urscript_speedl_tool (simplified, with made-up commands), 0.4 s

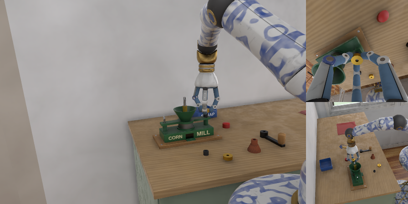R 189 260 890, -5 100 -1, 69 3 -73, 23, tips 0 -20 146, 17 10 146, -17 9 147. Base. Camera 369, -2 23 97, 100 8 0

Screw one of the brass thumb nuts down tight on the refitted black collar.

speedl(in_tool([-0.002, 0.001, -0.002, 0.00, 0.00, 1.12]), a=5)
rq_move(240)
set_thumb([0.000, 0.000, 0.000])
set_index([0.001, 0.002, 0.003])
set_middle([0.002, 0.001, -0.003])
set_base([0.000, 0.000, 0.000])
